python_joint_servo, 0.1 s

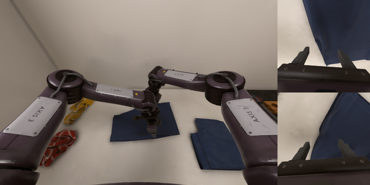R joints 90 12 -113 59 -63 6 6, 621 -96 900, 13 2 -99, -72 -69 -11, 80. L joints 90 5 -112 93 -55 -3 77, 408 -100 897, 4 -23 -97, 98 -17 8, 80. Torso joints 786. Base. Head 0 46. Camera 138 -1 1498, 69 0 -72, 0 -100 0
right.servo_j([1.564, 0.217, -1.974, 1.035, -1.108, 0.103, 0.107])
right.gripper.move(0.080)
left.servo_j([1.571, 0.084, -1.947, 1.631, -0.956, -0.057, 1.350])
left.gripper.move(0.080)
torso.move(0.786)
base.move(0.000, 0.000, 0.000)
head.move(0.001, 0.799)

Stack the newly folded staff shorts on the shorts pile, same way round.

right.servo_j([1.567, 0.177, -2.025, 1.001, -1.090, 0.153, 0.025])
left.servo_j([1.590, 0.052, -1.980, 1.594, -0.963, -0.010, 1.202])
torso.move(0.791)
head.move(0.001, 0.800)
